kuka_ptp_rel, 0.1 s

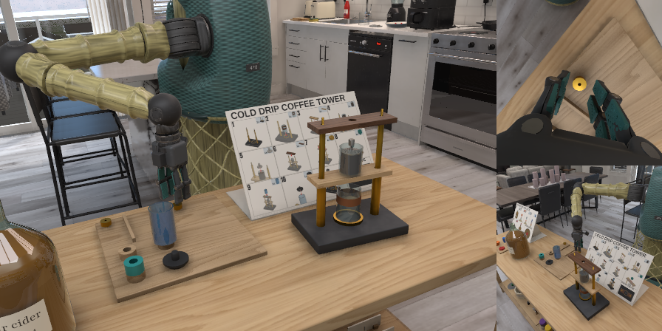R joints 104 89 60 126 81 77 -71, 504 -487 64, 1 0 -100, 95 31 1, 44. Torso joints 590. Camera 1494 -893 571, -77 51 -38, 57 82 -5

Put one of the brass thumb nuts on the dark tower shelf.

PTP_REL {A1 -0.44, A2 -0.25, A3 -0.64, A4 -0.25, A5 -0.56, A6 -0.94, A7 0.15}
